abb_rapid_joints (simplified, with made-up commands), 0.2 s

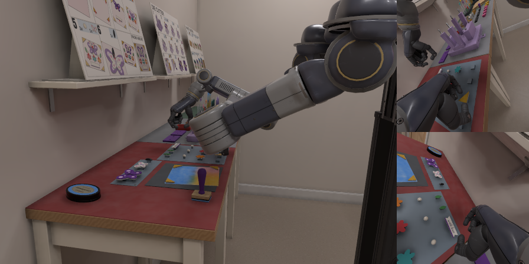R joints 55 53 -41 75 61 -87 -41, 551 -366 898, 0 1 -100, 82 58 0, 12, tips 17 28 107, 17 67 108, 6 43 74, -10 40 66, -21 39 59. L joints -18 62 -80 77 33 -63 46, 374 -256 835, 3 -3 -100, -62 78 -4, 13, tips 17 -27 107, 17 -67 108, 6 -43 74, -10 -40 66, -21 -39 60. Torso joints 541. Base. Camera 255 761 1144, 19 -96 -22, -98 -20 1
T_ROB_R: MoveAbsJ [55.3,52.7,-41.5,74.8,61.4,-87.0,-40.8], v10, fine, tool0;
T_ROB_R: g_MoveTo 12.4;
T_ROB_R: Set_thumb [17.3,27.6,106.7];
T_ROB_R: Set_index [17.3,66.7,107.7];
T_ROB_R: Set_middle [6.4,43.4,74.2];
T_ROB_R: Set_ring [-9.9,40.1,66.0];
T_ROB_R: Set_little [-21.1,39.4,59.3];
T_ROB_L: MoveAbsJ [-17.8,61.7,-80.3,77.5,32.8,-63.5,46.4], v10, fine, tool0;
T_ROB_L: g_MoveTo 13.1;
T_ROB_L: Set_thumb [17.2,-27.1,106.7];
T_ROB_L: Set_index [17.3,-66.7,107.5];
T_ROB_L: Set_middle [6.4,-43.5,73.8];
T_ROB_L: Set_ring [-9.8,-40.2,65.8];
T_ROB_L: Set_little [-21.1,-38.9,59.9];
Set_torso [540.7];
Set_base [0.0,0.0,0.0];

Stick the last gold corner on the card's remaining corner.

T_ROB_R: g_MoveTo 12.7;
T_ROB_R: Set_thumb [17.2,26.8,106.7];
T_ROB_R: Set_index [16.8,66.8,108.2];
T_ROB_R: Set_middle [6.4,43.5,74.3];
T_ROB_R: Set_ring [-9.9,40.1,66.2];
T_ROB_R: Set_little [-20.8,39.5,59.3];
T_ROB_L: MoveAbsJ [-17.9,61.0,-80.6,76.9,32.1,-62.6,46.5], v40, fine, tool0;
T_ROB_L: g_MoveTo 12.7;
T_ROB_L: Set_thumb [17.3,-27.8,106.7];
T_ROB_L: Set_index [17.2,-65.9,108.2];
T_ROB_L: Set_middle [6.4,-43.5,73.9];
T_ROB_L: Set_ring [-9.9,-40.3,65.7];
T_ROB_L: Set_little [-20.9,-38.8,59.9];
Set_base [0.1,0.0,0.0];
